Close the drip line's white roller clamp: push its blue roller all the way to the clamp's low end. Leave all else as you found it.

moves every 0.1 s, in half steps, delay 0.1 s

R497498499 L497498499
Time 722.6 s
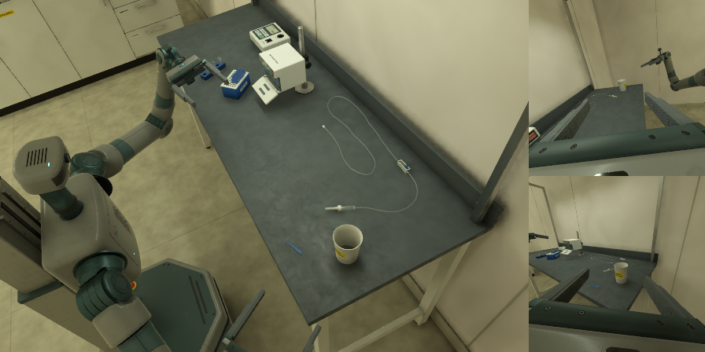C550 R488703325551515585583518447128e428773275 L430689504565512425424507436128e350757550

R497494499 L498494501
R498484501e500488500 L498486501e502488499
R498470501e501474502 L498472501e502474499
R498454501e501456502 L497456499e500458500
R497440499e502444499 L496440500e503444501
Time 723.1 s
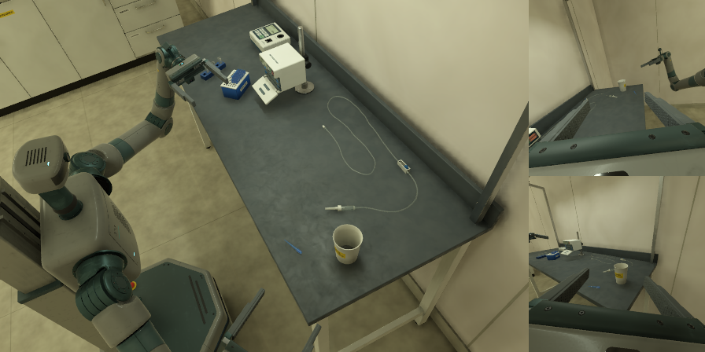C550 R489701325551515585583518447128e428771275 L430688504565512425424507436128e350755550

R497430499e502434495 L496430500e505434502
R497430499e503434496 L497430499e505434502
R498434501e501438497 L498436501e503438501
R496438502e500442500 L498440501e502442499
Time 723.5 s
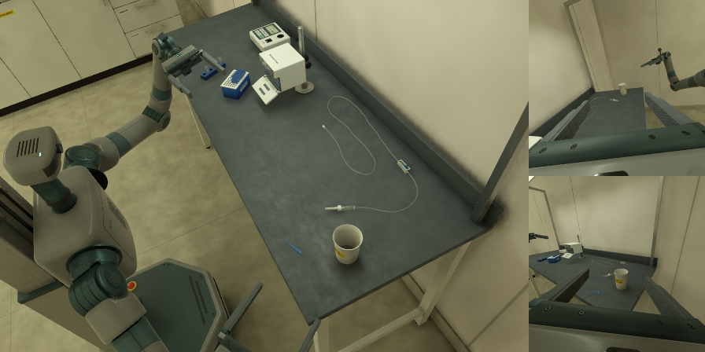C550 R488691325551515585583518447128e428761274 L430678504565512425424507436128e350746551

R496440502e500442500 L498440501e502442499
R496440500e501442502 L497440499e502442499
R497440499e501442502 L497440499e502442499
R497440499e501442502 L497440499e502444499
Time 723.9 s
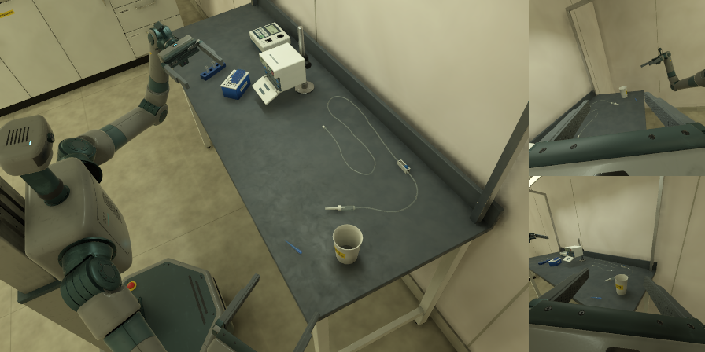C550 R488682325551515585583518447128e428752274 L430669504565512425424507436128e350737551

R497442499e501444502 L497442499e502444499
R497442499e500444500 L497442499e502444499
R498442501e501446502 L497444499e500446500
R498442501e500444500 L496442502e502446499
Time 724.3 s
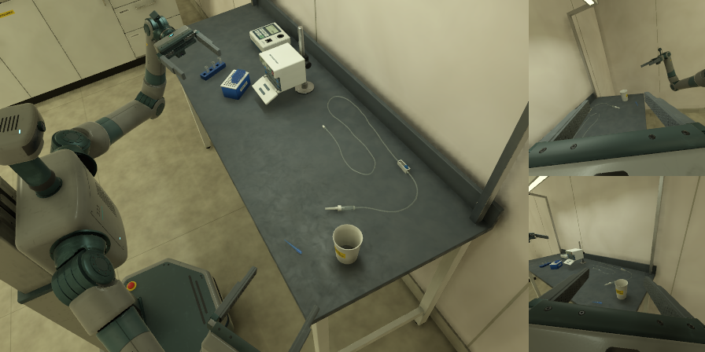C550 R488673325551515585583518447128e428743274 L430660503565512425424507436128e350728551

R498444501e499446503 L496444502e499448498
R497452499e496452506 L496452502e498452496
R497464499e497466508 L497466499e496466497
L497480499
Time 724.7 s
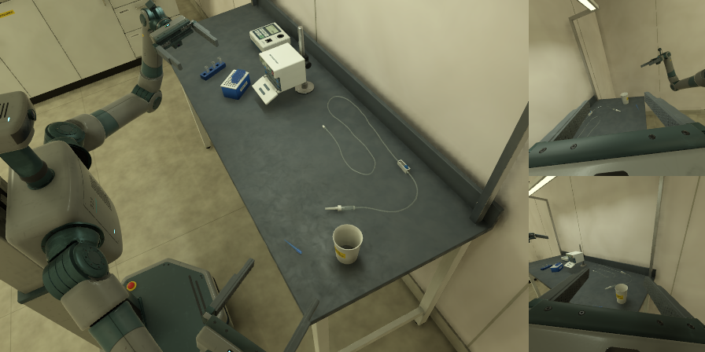C550 R489666325551515585583518447128e428735275 L430652504565512425424507436128e350720551

hold
hold
hold
hold
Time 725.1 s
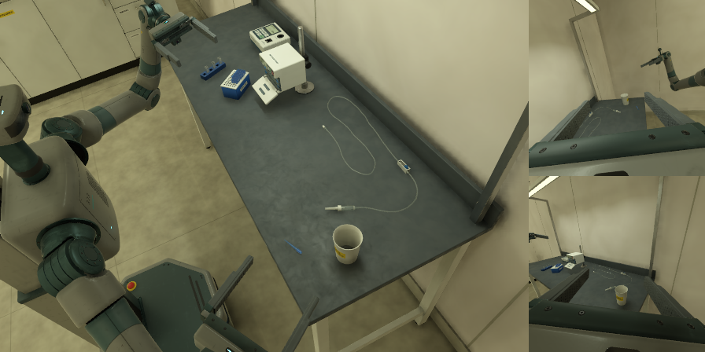C550 R489663325551515585583518447128e428733275 L430649504565512425424507436128e350717550

hold
B502499500
B509493500
B520484500
B531475501
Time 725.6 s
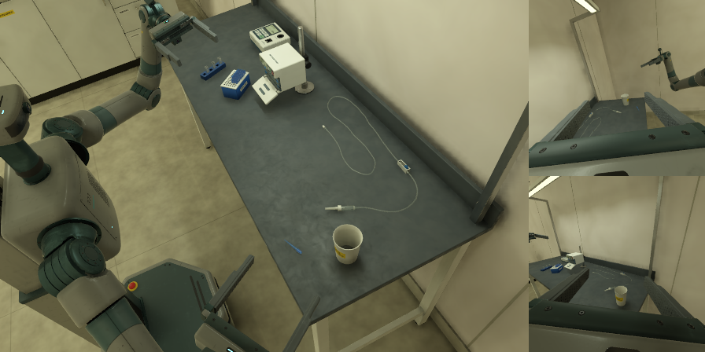C550 R490662325551515584583517447128e430733275 L432649503565512425424507436128e351717550

R509506495 B540468501
B546463500
B548462500
B547463501
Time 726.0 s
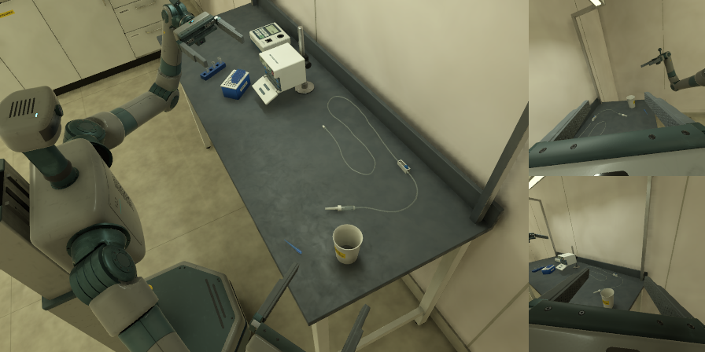C550 R513663319551515585583518447128e449733270 L455650497565512425424506436128e371717545

B542467501
B534473500
B524481500
B512490500
